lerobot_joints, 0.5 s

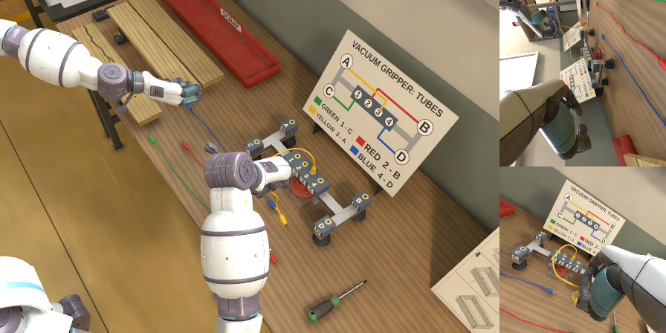R joints 71 38 -37 119 34 -101 51, 715 -166 223, 4 2 -100, 99 -9 4, 0, tips 25 48 134, 29 64 136, 9 56 78. L joints 112 72 -110 121 -10 -26 27, 755 295 194, 88 24 -41, -31 95 -10, 9, tips 24 -37 133, 26 -79 136, 8 -54 92. Torso joints 484. Camera 321 -635 1229, 32 46 -83, 82 -57 0
{"right_j1.pos": 71.0, "right_j2.pos": 37.5, "right_j3.pos": -37.3, "right_j4.pos": 119.0, "right_j5.pos": 34.2, "right_j6.pos": -101.4, "right_j7.pos": 51.3, "right_grip.pos": 0, "right_thumb_x.pos": 24.7, "right_thumb_y.pos": 47.9, "right_thumb_z.pos": 133.7, "right_index_x.pos": 28.7, "right_index_y.pos": 64.4, "right_index_z.pos": 135.7, "right_middle_x.pos": 8.5, "right_middle_y.pos": 56.2, "right_middle_z.pos": 78.4, "left_j1.pos": 112.1, "left_j2.pos": 72.2, "left_j3.pos": -109.5, "left_j4.pos": 121.0, "left_j5.pos": -9.7, "left_j6.pos": -26.3, "left_j7.pos": 26.9, "left_grip.pos": 7, "left_thumb_x.pos": 24.0, "left_thumb_y.pos": -37.4, "left_thumb_z.pos": 133.3, "left_index_x.pos": 26.2, "left_index_y.pos": -79.0, "left_index_z.pos": 135.5, "left_middle_x.pos": 8.4, "left_middle_y.pos": -54.3, "left_middle_z.pos": 92.4, "t1.pos": 484.2}

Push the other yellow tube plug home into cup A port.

{"right_j1.pos": 67.2, "right_j2.pos": 38.0, "right_j3.pos": -38.3, "right_j4.pos": 119.9, "right_j5.pos": 31.6, "right_j6.pos": -98.9, "right_j7.pos": 52.2, "right_grip.pos": 0, "right_thumb_x.pos": 25.2, "right_thumb_y.pos": 56.2, "right_thumb_z.pos": 128.9, "right_index_x.pos": 29.7, "right_index_y.pos": 56.3, "right_index_z.pos": 130.9, "right_middle_x.pos": 8.5, "right_middle_y.pos": 56.2, "right_middle_z.pos": 78.3, "left_j1.pos": 112.1, "left_j2.pos": 72.2, "left_j3.pos": -109.5, "left_j4.pos": 121.0, "left_j5.pos": -9.7, "left_j6.pos": -26.4, "left_j7.pos": 26.9, "left_grip.pos": 8, "left_thumb_x.pos": 23.5, "left_thumb_y.pos": -37.5, "left_thumb_z.pos": 133.3, "left_index_x.pos": 26.2, "left_index_y.pos": -78.9, "left_index_z.pos": 135.5, "left_middle_x.pos": 8.4, "left_middle_y.pos": -54.8, "left_middle_z.pos": 92.1, "t1.pos": 484.3}
